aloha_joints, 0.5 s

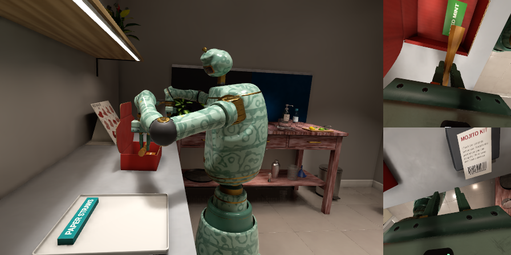R joints 128 80 -110 130 135 -112 86, 372 -343 148, 2 1 -100, 0 -100 -1, 37. L joints 84 39 -67 116 135 -137 36, 443 160 119, 0 1 -100, -100 -1 0, 16. Torso joints 271. Base. Camera 277 1110 384, -4 -98 -17, -100 3 5
[1.463, 0.674, -1.164, 2.023, 2.365, -2.392, 0.625, 0.15, 2.236, 1.404, -1.915, 2.277, 2.349, -1.955, 1.504, 0.34, 0.271, 0.000, 0.000, 0.000]

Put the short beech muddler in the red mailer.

[1.495, 0.545, -1.214, 1.963, 2.331, -2.362, 0.680, 0.12, 2.234, 1.405, -1.915, 2.276, 2.348, -1.952, 1.499, 0.34, 0.271, 0.000, 0.000, 0.000]
